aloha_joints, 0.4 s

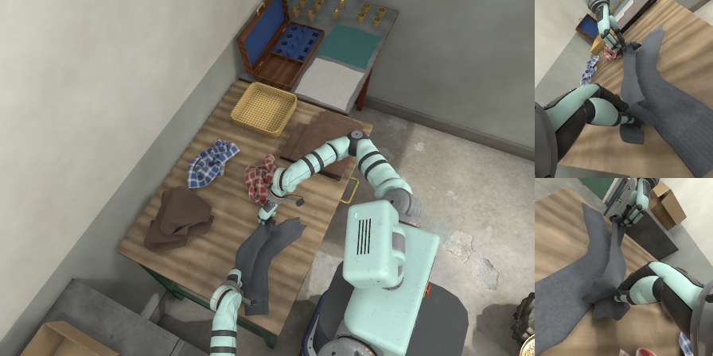R joints 64 62 -54 113 98 -65 12, 486 -117 864, 0 0 -100, 40 91 0, 0, tips 13 37 105, 16 48 105, 4 44 106. L joints 65 66 -56 118 95 -61 18, 473 128 865, 0 0 -100, -47 88 0, 0, tips 15 -36 105, 18 -49 106, 5 -43 106. Torso joints 187. Base. Camera 175 356 2148, 27 -43 -86, -89 -45 -5
[1.128, 1.158, -0.982, 2.056, 1.650, -1.068, 0.321, 0.00, 0.015, -0.036, 0.105, 0.018, -0.049, 0.106, 0.005, -0.043, 0.106, 1.125, 1.085, -0.943, 1.975, 1.715, -1.127, 0.215, 0.00, 0.013, 0.037, 0.105, 0.016, 0.048, 0.105, 0.004, 0.044, 0.106, 0.187, 0.000, 0.000, 0.000]

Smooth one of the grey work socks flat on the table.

[1.108, 1.183, -0.977, 2.084, 1.641, -1.056, 0.320, 0.00, 0.018, -0.071, 0.085, 0.016, -0.025, 0.094, 0.004, -0.030, 0.098, 1.105, 1.111, -0.937, 2.006, 1.710, -1.115, 0.213, 0.00, 0.017, 0.071, 0.085, 0.017, 0.028, 0.095, 0.004, 0.030, 0.098, 0.187, 0.000, 0.000, 0.000]
